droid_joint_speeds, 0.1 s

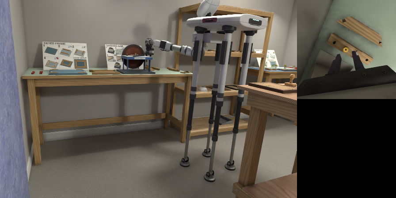R joints -27 100 93 45 81 94 42, 924 53 916, 0 0 -100, -86 -51 0, 34. Torso joints 567. Base. Camera -1113 1621 1111, 76 -60 -25, -61 -79 5

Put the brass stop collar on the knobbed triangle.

[0.02, -0.01, 0.01, -0.03, 0.00, 0.02, 0.03, 0.69, 0.000, 0.000, 0.000, 0.00]
